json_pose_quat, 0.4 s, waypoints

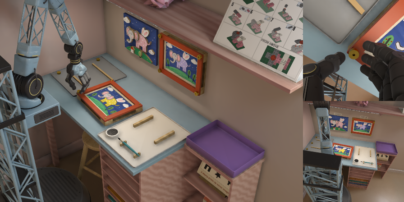R 429 140 85, 0 0 -100, 59 -81 0, 35, tips 0 -30 176, 30 28 178, 0 28 178, -30 28 178. Base. Camera -567 -1775 1482, 52 63 -58, 77 -64 0
{"arm": {"position": [0.429, 0.140, 0.085], "rotation": [0.003, 0.950, 0.312, 0.000], "gripper": 0.035, "thumb": [0.000, -0.030, 0.176], "index": [0.030, 0.028, 0.178], "middle": [0.000, 0.028, 0.178], "ring": [-0.030, 0.028, 0.178]}, "base": [0.000, 0.000, 0.000]}

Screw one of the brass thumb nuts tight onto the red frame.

{"arm": {"position": [0.430, 0.140, 0.085], "rotation": [0.001, 0.729, 0.684, -0.002], "thumb": [0.000, -0.030, 0.175], "middle": [0.000, 0.027, 0.178]}}
